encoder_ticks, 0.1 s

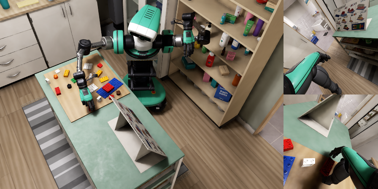R joints -36 122 61 67 118 -59 -18, 685 -386 41, 1 0 -100, 93 36 1, 74, tips 15 2 125, 24 92 126, 6 92 125, -10 40 66, -21 39 59. L joints 156 61 -70 103 99 -115 44, 426 280 280, 1 0 -100, -100 0 -1, 96, tips 15 12 123, 21 -106 124, 4 -106 125, -13 -107 122, -28 -104 102. Torso joints 74. Base. Camera 1725 -118 1412, -63 5 -78, 6 100 1
1644,3434,2737,2808,3386,1371,1840,74,15,2,125,24,92,126,6,92,125,-10,40,66,-21,39,59,3827,2738,1246,3219,3175,742,2549,96,15,12,123,21,-106,124,4,-106,125,-13,-107,122,-28,-104,102,74,0,0,2048

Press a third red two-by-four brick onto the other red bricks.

1637,3435,2732,2810,3383,1377,1841,74,15,2,125,24,91,125,6,92,125,-10,41,66,-21,39,59,3827,2739,1246,3219,3175,742,2549,96,15,12,123,21,-106,124,4,-106,125,-13,-107,122,-28,-104,102,74,0,0,2048
